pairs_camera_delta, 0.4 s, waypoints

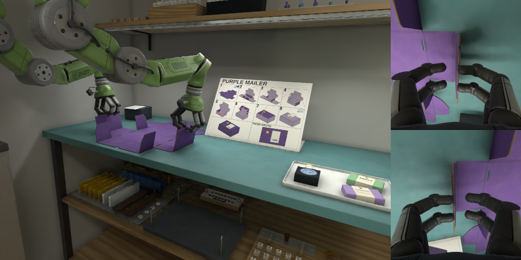R -35 3 977, -18 92 34, -85 -32 42, 19, tips 18 -11 123, 18 24 130, -18 24 130, -18 -11 123. L -415 -63 1187, 13 98 17, -85 2 52, 19, tips 19 11 123, 18 -24 131, -18 -24 131, -18 10 123. Base. Camera 320, 3 -97 -25

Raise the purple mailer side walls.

R: position x=+7 y=-3 z=-6 rotation rx=+0.3 ry=-0.4 rz=+1.5 grip=+11 thumb thumb_x=+0 thumb_y=-12 thumb_z=+7 index index_x=+0 index_y=+0 index_z=+0 middle middle_x=+0 middle_y=+0 middle_z=+0 ring ring_x=+0 ring_y=-12 ring_z=+8 | L: position x=-7 y=-7 z=+2 rotation rx=-1.2 ry=+0.2 rz=-1.0 grip=+11 thumb thumb_x=+0 thumb_y=+12 thumb_z=+8 index index_x=+0 index_y=+0 index_z=+0 middle middle_x=+0 middle_y=+0 middle_z=+0 ring ring_x=+0 ring_y=+13 ring_z=+9 | base forward=+0 left=+0 turn_left=+0.0
